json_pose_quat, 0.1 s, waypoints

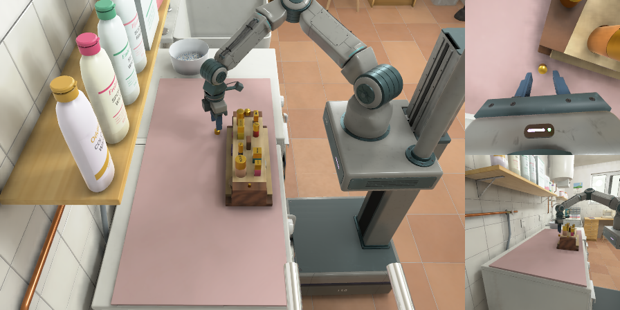R 569 -86 62, 0 0 -100, -36 93 0, 42. Base. Camera 523 942 1038, -1 -66 -75, -100 2 -1
{"arm": {"position": [0.569, -0.086, 0.062], "rotation": [0.000, 0.181, -0.983, 0.000], "gripper": 0.042}, "base": [0.000, 0.000, 0.000]}

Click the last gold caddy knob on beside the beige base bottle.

{"arm": {"position": [0.569, -0.086, 0.044]}}
